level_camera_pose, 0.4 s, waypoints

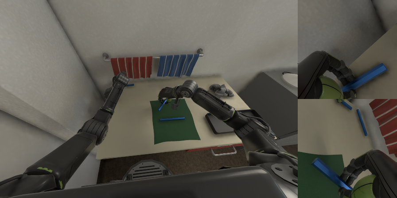R 102 515 399, 8 98 16, -84 -1 54, 11, tips 15 35 124, 24 61 125, 6 60 125, -10 42 56, -22 42 51. L -256 561 461, 0 100 1, 100 1 -5, 11, tips 15 -33 124, 24 -59 125, 6 -60 125, -10 -42 56, -22 -42 51. Base. Head -6 50. Camera 1356, 0 77 64, 100 0 0
R525629350508598516416499554011t500500500i500500500m500500500r500500500l500500500 L436640365500600501600501495011t500500500i500500500m500500500r500500500l500500500 B500500500 E500500

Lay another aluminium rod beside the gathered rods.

R533629331515598510452499588000t501511496i500495499m500494497l501500500 L436640365500600501600501495000t502488496i499506498m499505498l501500500
